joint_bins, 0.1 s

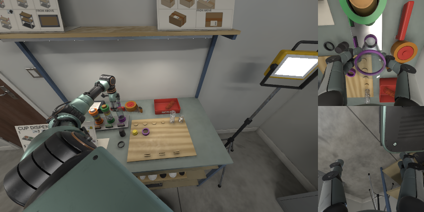R joints -25 3 45 1 -12 -87, 74 -278 542, 14 -4 -99, 5 100 -4, 126, tips 0 -75 146, 12 74 147, -12 74 147. L joints 13 64 69 62 -93 -165, 421 656 1023, 0 0 -100, 83 56 0, 42, tips 0 30 145, 12 -29 146, -12 -30 146. Torso joints 833. Base. Head 35 43. Camera 119 49 1599, 60 42 -69, 57 -82 0

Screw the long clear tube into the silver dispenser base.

128 128 128 128 128 128 255 128 128 128 128 128 128 128 128 128 128 128 128 128 128 128 55 128 128 128 128 128 128 128 128 128 128 128 128 128 128 128
